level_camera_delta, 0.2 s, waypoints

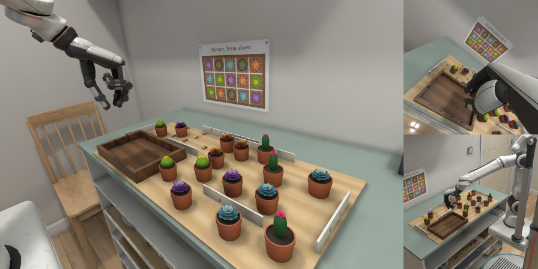R -298 150 687, 0 100 -1, 73 1 68, 13, tips 21 49 177, 34 83 178, 9 83 178, -14 57 94, -30 55 85. Base. Camera 375, -4 39 92, 99 10 0

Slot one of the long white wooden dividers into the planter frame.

R500504500500500500499t500500500i500500500m500500500r500500500l500500500 B500500500
